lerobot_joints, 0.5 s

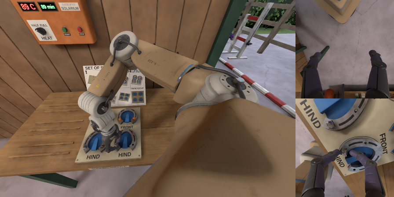R joints 99 14 -126 110 -55 -3 -99, 327 -166 58, 0 0 -100, 19 -98 0, 25, tips 0 -21 146, 0 21 147. L joints 100 50 -117 124 -70 -6 111, 307 314 97, 0 0 -100, -63 77 0, 126, tips 0 74 147, 0 -73 147. Torso joints 538. Base. Head -56 44. Camera 65 -67 611, 40 -60 -70, -83 -56 0
{"right_j1.pos": 99.4, "right_j2.pos": 14.3, "right_j3.pos": -126.0, "right_j4.pos": 109.8, "right_j5.pos": -55.4, "right_j6.pos": -2.9, "right_j7.pos": -99.2, "right_grip.pos": 20, "right_thumb_x.pos": 0.0, "right_thumb_y.pos": -20.6, "right_thumb_z.pos": 146.4, "right_index_x.pos": 0.0, "right_index_y.pos": 20.8, "right_index_z.pos": 146.7, "left_j1.pos": 100.4, "left_j2.pos": 49.6, "left_j3.pos": -117.2, "left_j4.pos": 124.0, "left_j5.pos": -70.0, "left_j6.pos": -6.0, "left_j7.pos": 111.2, "left_grip.pos": 100, "left_thumb_x.pos": 0.0, "left_thumb_y.pos": 74.1, "left_thumb_z.pos": 146.5, "left_index_x.pos": 0.0, "left_index_y.pos": -73.0, "left_index_z.pos": 146.8, "t1.pos": 538.5, "forward.pos": 0.0, "left.pos": 0.0, "turn_left.pos": 0.0, "pan.pos": -56.3, "tilt.pos": 44.2}

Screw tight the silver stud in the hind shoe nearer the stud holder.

{"right_j1.pos": 99.5, "right_j2.pos": 14.3, "right_j3.pos": -126.1, "right_j4.pos": 109.6, "right_j5.pos": -55.1, "right_j6.pos": -2.5, "right_j7.pos": -102.0, "right_grip.pos": 11, "right_thumb_x.pos": 0.0, "right_thumb_y.pos": -14.6, "right_thumb_z.pos": 146.4, "right_index_x.pos": 0.0, "right_index_y.pos": 15.8, "right_index_z.pos": 146.7, "left_j1.pos": 100.4, "left_j2.pos": 49.5, "left_j3.pos": -117.2, "left_j4.pos": 123.9, "left_j5.pos": -70.0, "left_j6.pos": -6.1, "left_j7.pos": 111.2, "left_grip.pos": 100, "left_thumb_x.pos": 0.0, "left_thumb_y.pos": 74.0, "left_thumb_z.pos": 146.6, "left_index_x.pos": 0.0, "left_index_y.pos": -72.6, "left_index_z.pos": 146.9, "t1.pos": 538.5, "forward.pos": -0.1, "left.pos": -0.2, "turn_left.pos": 0.0, "pan.pos": -56.3, "tilt.pos": 44.2}
